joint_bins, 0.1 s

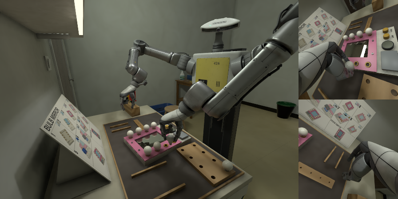R joints 105 75 -115 114 -120 53 -92, 592 -302 120, 0 0 -100, 97 -24 0, 25, tips 14 22 134, 16 79 135, 7 47 80, -11 43 71. L joints 107 52 -135 104 -8 5 113, 617 96 91, -1 0 -100, -52 85 0, 15, tips 15 -30 134, 16 -73 135, 7 -49 67, -12 -47 60. Torso joints 685. Base. Camera 1000 444 426, -59 -75 -29, -77 63 -5

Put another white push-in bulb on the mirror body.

128 128 128 128 128 128 128 62 128 128 128 128 128 128 128 128 128 128 128 128 127 124 129 127 130 126 129 0 128 128 128 128 127 128 128 128 128 128 128 128 128 128 128 128
